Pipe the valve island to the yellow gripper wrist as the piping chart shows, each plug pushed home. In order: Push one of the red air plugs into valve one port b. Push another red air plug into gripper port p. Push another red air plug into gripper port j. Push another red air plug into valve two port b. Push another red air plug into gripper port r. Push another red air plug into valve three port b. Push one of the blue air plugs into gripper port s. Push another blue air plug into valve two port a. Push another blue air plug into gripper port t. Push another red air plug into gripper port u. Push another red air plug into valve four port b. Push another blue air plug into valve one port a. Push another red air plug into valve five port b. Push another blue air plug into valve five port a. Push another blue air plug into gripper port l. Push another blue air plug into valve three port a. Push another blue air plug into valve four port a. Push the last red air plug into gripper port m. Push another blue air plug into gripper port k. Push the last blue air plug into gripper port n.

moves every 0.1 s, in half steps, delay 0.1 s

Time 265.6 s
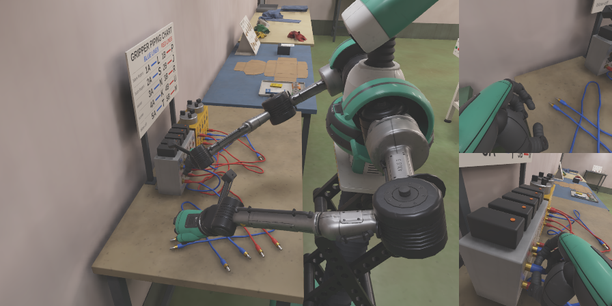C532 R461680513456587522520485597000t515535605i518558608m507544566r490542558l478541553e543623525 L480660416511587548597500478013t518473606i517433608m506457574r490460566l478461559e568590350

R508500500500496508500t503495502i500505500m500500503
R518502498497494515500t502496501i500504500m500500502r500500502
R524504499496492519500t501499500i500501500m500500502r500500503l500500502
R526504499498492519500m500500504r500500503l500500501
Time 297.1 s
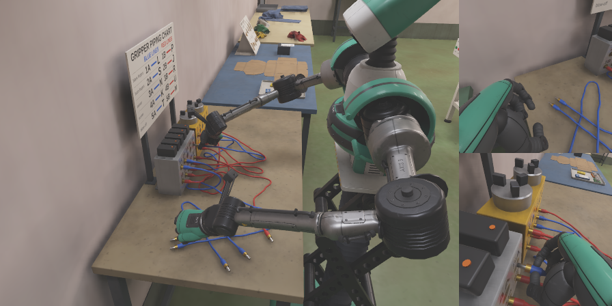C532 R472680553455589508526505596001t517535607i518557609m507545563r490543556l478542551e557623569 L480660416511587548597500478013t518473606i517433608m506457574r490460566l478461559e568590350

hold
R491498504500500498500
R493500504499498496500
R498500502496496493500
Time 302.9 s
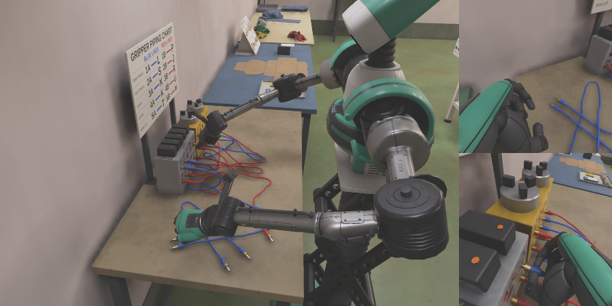C532 R470680553454589506521505598001t518535607i518556609m507545563r490543556l478542551e557623570 L480660416511587548597500478013t518473606i517433608m506457574r490460566l478461559e568590350

R465496509500506502500
R467498509t502523484i505478483
R478498504
R488498502498498500500
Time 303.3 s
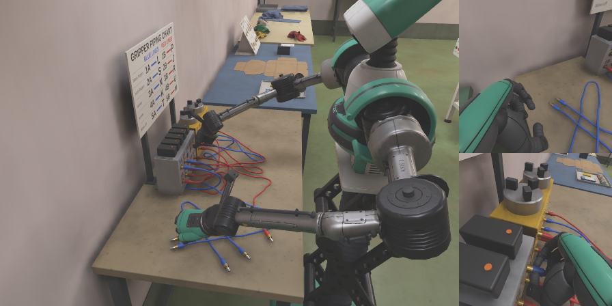C532 R467679554454588507523504597001t515535607i518557610m507545563r490543556l478542551e555622568 L481660416511587548597500478013t518473606i517433608m506457574r490460566l478461559e568590350

R500498502498496500500
R506498501500496500500
R508500498500496500500
R508500498
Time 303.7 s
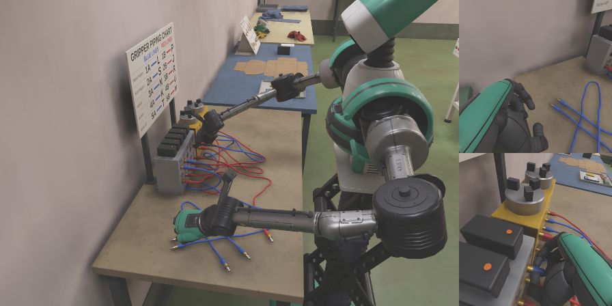C532 R468679554453588505520505598001t517535607i519557610m507545563r490543556l478542551e556622570 L479660416511587548598500478013t518473606i517433608m506457574r490460566l478461559e568590350

hold
hold
hold
hold
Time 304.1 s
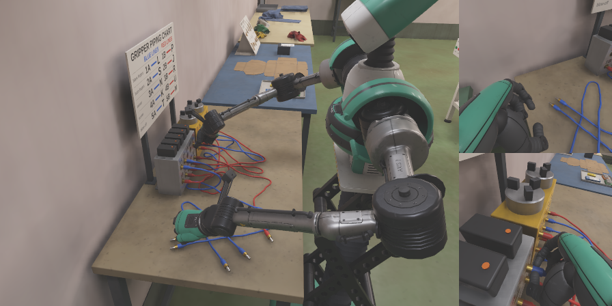C532 R468679554453588505520505598001t517535607i518557610m507545563r490543556l478542551e556622570 L480660416511587548597500478013t518473606i517433608m506457574r490460566l478461559e568590350

Rt502515491i503485490
Rt500503499i500497499
Rt500499500i500501500
Rt500498500i500502500
Rt500498499i500502499
R502500500t500497500i500502499
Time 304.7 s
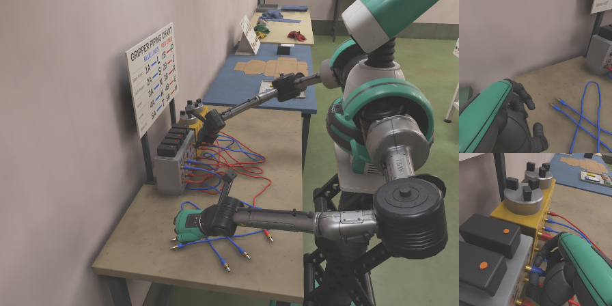C532 R469679554453588505520505598004t517533607i518559610m507545563r490543556l478542551e557622570 L480660416511587548597500478013t518473606i517433608m506457574r490460566l478461559e568590350

Rt500494500i499508499m500499503r500499502l500499502
Rt500496500i499506499m500500506r500497504l501498503
Rt500499499i499503499m500500506r500498506l501498506
Ri500500499m500500506r500499503l500500504
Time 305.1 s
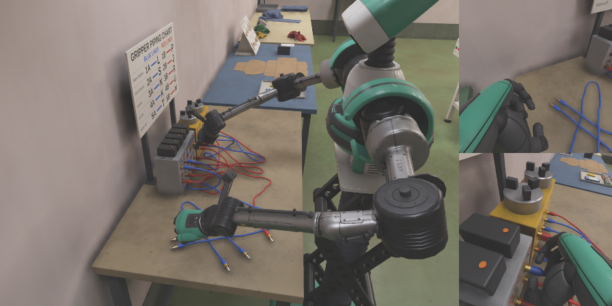C532 R469679554453588505520505598011t517528607i517565608m507544568r490540560l478540555e557622570 L480660416511587548597500478013t518473606i517433608m506457574r490460566l478461559e568590350

Rm500499505r500500502l500500503
R500498500i500499500r500500502l500500502
R504494499500498502500m500500502
R512488498500494502500r500500502
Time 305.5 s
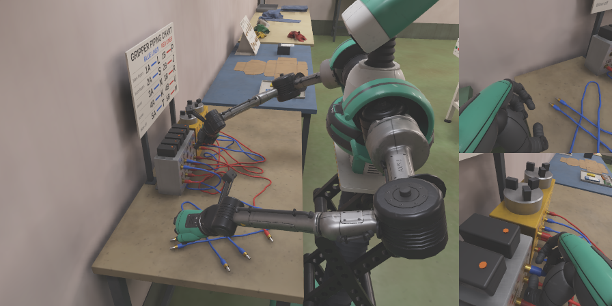C532 R469679554453588504519505598010t517529606i517564608m507543573r490540563l478540558e557622571 L480660416511587548597500478013t518473606i517433608m506457574r490460566l478461559e568590350

R524482497501490504500r500500502l501500501
R542468494502482508500m500500501r500500502
R553460487502474510500t500498500i500502499r500500502e549480560
R557460480502464508500
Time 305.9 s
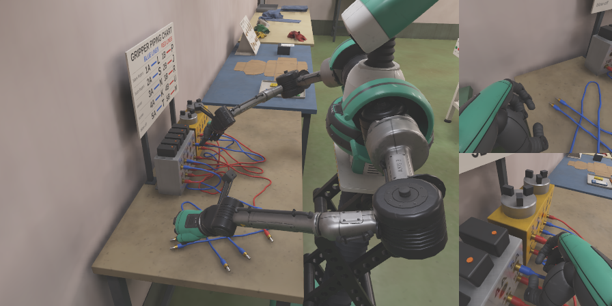C532 R478672551448585497503505600011t517529606i518565608m507543574r490540566l479540559e564620580 L480660416511587548597500478013t518473606i517433608m506457574r490460566l478461559e568590350

R553468471501456506500
R545482462500448502500i500501500
R538494456502444498500
R533498452502442498500
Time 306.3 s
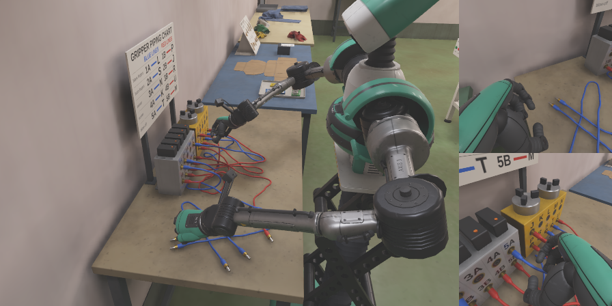C532 R487668544451585481471504595012t517528606i518566607m507543574r490540566l479540559e576615590 L480660416511587548597500478013t518473606i517433608m506457574r490460566l478461559e568590350

R531500453502440498500e538474529
R529500453502440500500e536472527
R529498453502440500500
R531498453502440498500
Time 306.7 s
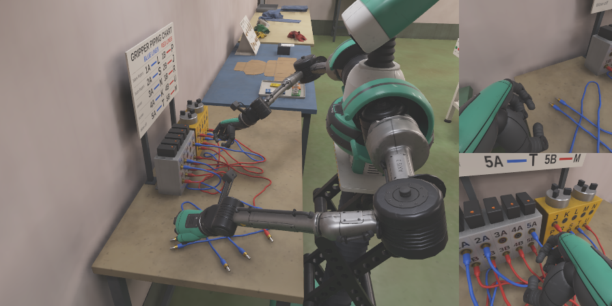C532 R494668533464586464433503574012t517528606i518566607m507543574r490540566l479540559e583611595 L480660416511587548597500478013t518473606i517433608m506457574r490460566l478461559e568590350

R529498451502440500500
R529500451502440500500
R529502451502442500500
R529504451500442500500
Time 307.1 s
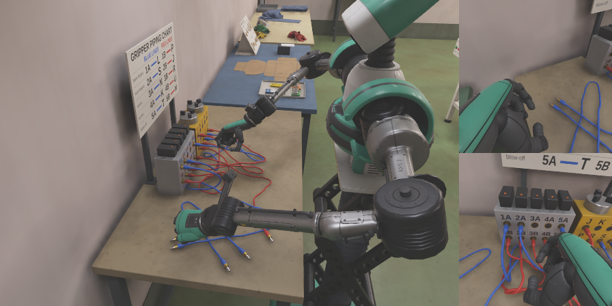C532 R503668520485587453406502534012t517528606i518566607m507543574r490540566l479540559e588607598 L480660416511587548597500478013t518473606i517433608m506457574r490460566l478461559e568590350

R529510451500440500500e496482503
R529516451500440500500e485484499
R529522449500440500500e474486495
R529526449500440500500
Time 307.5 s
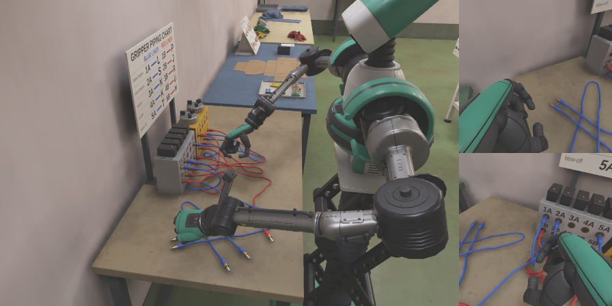C532 R509672511504587451400502496012t517528606i518566607m507543574r490540566l479540559e585604598 L480660416511587548597500478013t518473606i517433608m506457574r490460566l478461559e568590350

R527524450500440502500
R527524450500440502500
R529524449500442500500
R528524447500442500500
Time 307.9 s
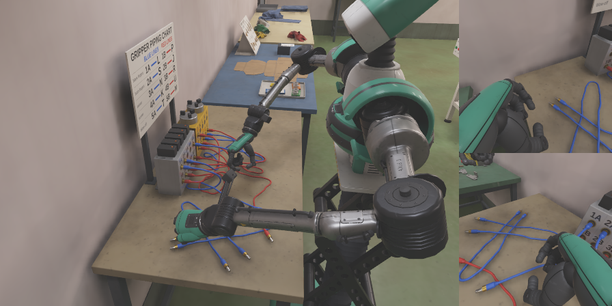C532 R517678499526587458414501449012t517528606i518566607m507543574r490540566l479540559e575602594 L480660416511587548598500478013t518473606i517433608m506457574r490460566l478461559e568590350

R530526447500440500500
R530524447498440500500
R529526451498444500500
R524534458498452500500
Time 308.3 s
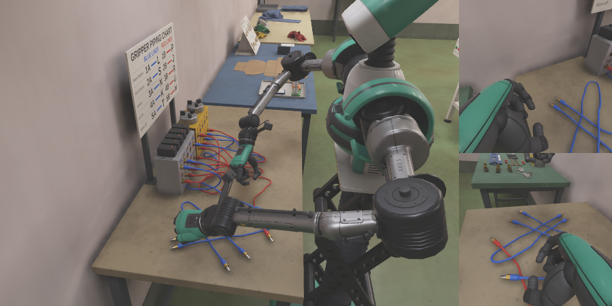C532 R523683490540587470438501421012t517528606i518566607m507543574r490540566l479540559e566609586 L480660416511587548597500478013t518473606i517433608m506457574r490460566l478461559e568590350

R518544470498466500500e470534461
R511554484500482500500
R505556495500492502500
R502544500
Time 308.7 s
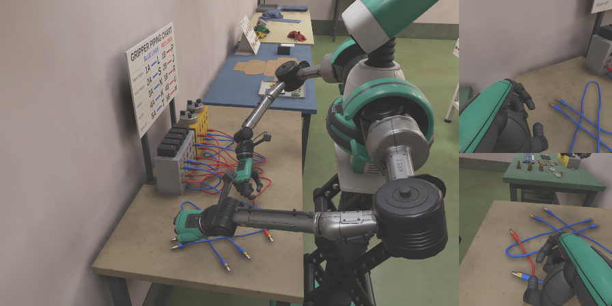C532 R526695486544587477453500412012t517528606i518566607m507543574r490540566l479540559e561616579 L480660416511587548597500478013t518473606i517433608m506457574r490460566l478461559e568590350

R500526500
R500510500
hold
hold
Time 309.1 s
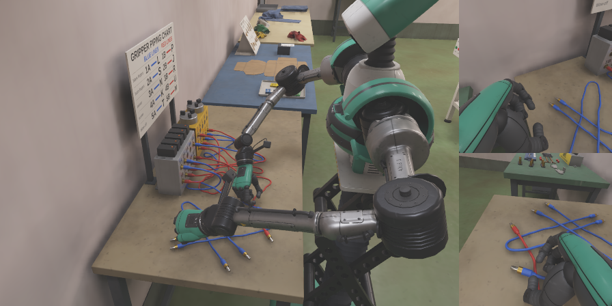C532 R526697486544587476453500412012t517528606i518566607m507543574r490540566l479540559e562618578 L480660416511587548598500478013t518473606i517433608m506457574r490460566l478461559e568590350

R504508497
R507518494
R513528491
R513532491
R511532494
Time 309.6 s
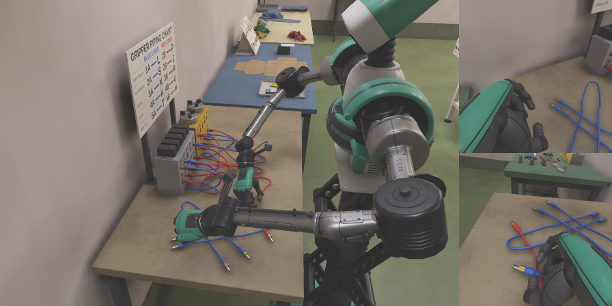C532 R529702485544587477453500412012t517528606i518566607m507543574r490540566l479540559e562621577 L480660416511587548598500478013t518473606i517433608m506457574r490460566l478461559e568590350

R505526497t500503500i500498500
R502518498t500505500i500495500
R500512500
R502510502502500498500i500496501
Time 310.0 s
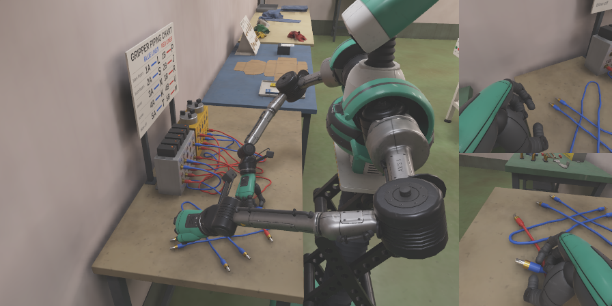C532 R529706484543587476453499412007t517531606i518564608m507543574r490540566l479540559e562624575 L480660416511587548598500478013t518473606i517433608m506457574r490460566l478461559e568590350

R503508504i500500501
Rt500501500i500501500
Rt500502500
Rt500503500
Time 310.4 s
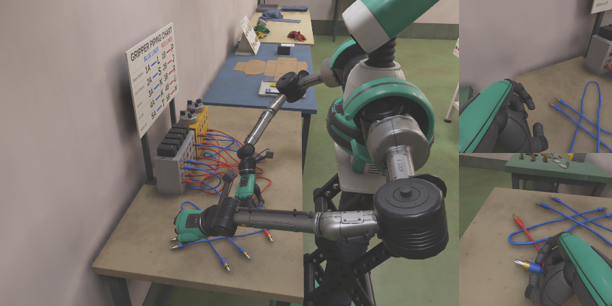C532 R529706484544587476453500412006t517533607i518564607m507543574r490540566l479540559e562624575 L480660416511587548598500478013t518473606i517433608m506457574r490460566l478461559e568590350

Rt500503500
hold
R503506504t500502498i500496499m499500500r500500499
R503502504t502509494i502489495m500500497r500500497l500500498
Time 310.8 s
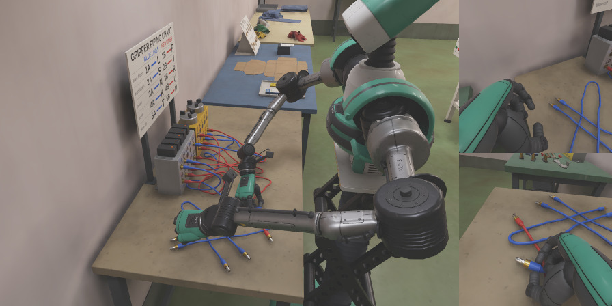C532 R529706484544587476453500412004t517535607i518564607m507543574r490540566l479540559e562624575 L480660416511587548597500478013t518473606i517433608m506457574r490460566l478461559e568590350

R502500502t502516489i503483490
Rt503518488i504481489m500500497r500500497l501500497
R502500502t502517490i503483491m500500497r500500497
Rm500500497l501501498
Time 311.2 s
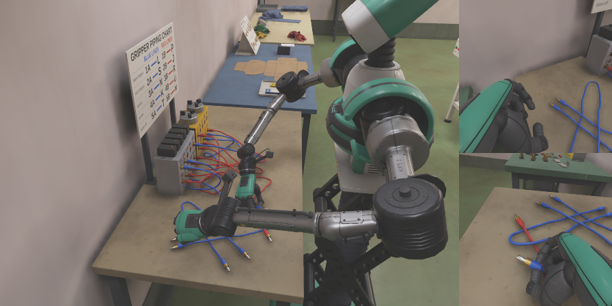C532 R529706484544587477453500412000t518539603i518560605m506544570r490540563l479540557e562623575 L480660416511587548597500478013t518473606i517433608m506457574r490460566l478461559e568590350

Rm500500497r500500497l500500498
Rt503517490i504482490m500500497l500500498
Rm500500497r500501497l500500498
hold
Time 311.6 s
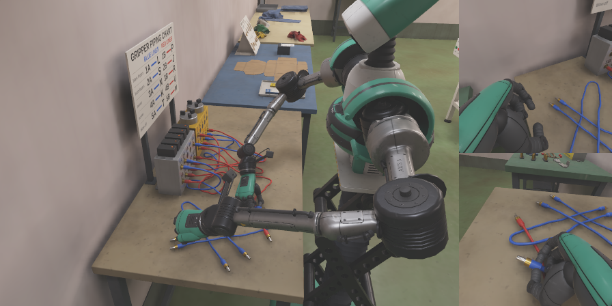C532 R529705484544587477453500412000t518539604i518561606m506544566r490540560l479540554e562623575 L480660416511587548597500478013t518473606i517433608m506457574r490460566l478461559e568590350

Ri504481489m500501497r500501498l500501498
R500500502
R497496505e494492501
R489492508m500501499r500501499l500501499
